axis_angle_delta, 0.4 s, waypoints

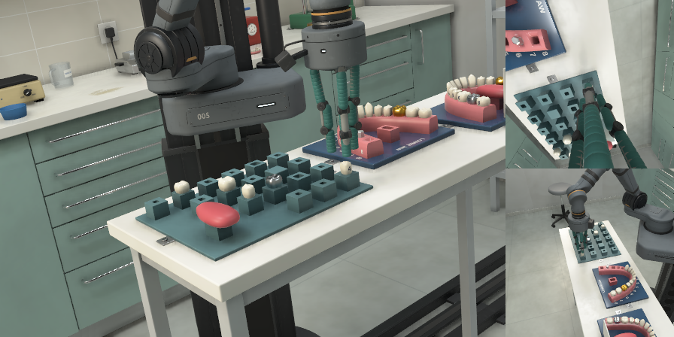R 435 191 51, -1 -1 -100, 57 82 -1, 28. Base. Camera 1458 -62 390, -94 9 -32, 14 98 -14

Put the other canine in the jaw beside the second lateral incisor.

position: 0.0 -0.1 -3.3; rotation: 0.00 0.00 -1.00 4.5
base: 0.0 0.0 0.0
